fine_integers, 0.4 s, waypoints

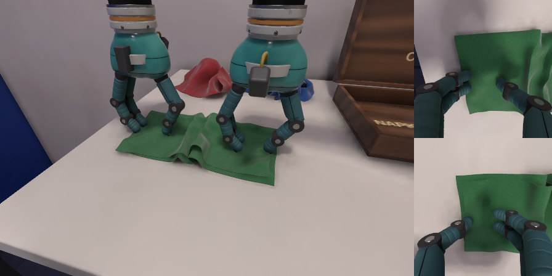R 455 12 17, 1 0 -100, 5 100 1, 30, tips 0 -24 145, 12 23 146, -12 23 147. L 464 191 17, 0 1 -100, -7 -100 -1, 38, tips 0 29 146, 12 -26 146, -12 -26 146. Base. Head 14 34. Camera 193 21 196, 80 20 -56, 25 -97 0
45513,1228,1748,810,31339,80,2987,0,-2393,14521,1152,2301,14650,-1151,2305,14674,46398,19091,1708,-31323,1175,64,3793,0,2905,14573,1152,-2594,14607,-1151,-2602,14615,0,0,0,2482,6010

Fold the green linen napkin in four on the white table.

45511,1232,1484,802,31357,91,3042,0,-2387,14622,1152,2352,14685,-1152,2345,14687,46630,20273,1416,-31320,1955,93,4248,0,2936,14491,1151,-2928,14708,-1151,-3116,14712,-1,-16,1,2481,5991
